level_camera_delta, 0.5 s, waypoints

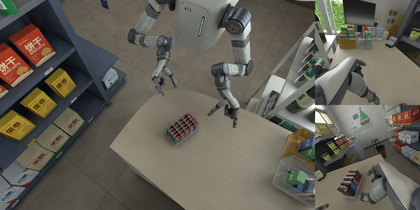R 37 702 457, 50 50 -71, -82 2 -57, 37, tips 15 11 124, 15 82 125, 7 44 74, -10 40 66, -22 39 59. L 275 750 322, -34 72 -60, -86 1 50, 72, tips 15 12 123, 15 -105 124, 6 -43 74, -10 -40 66, -22 -39 59. Camera 833, -2 88 47, 100 2 0

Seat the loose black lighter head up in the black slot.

R500500500500500500501t500500500m500500499r500500500l500500500 L516499496499489502501t500500500i500500500m500500499r500499499l500499500
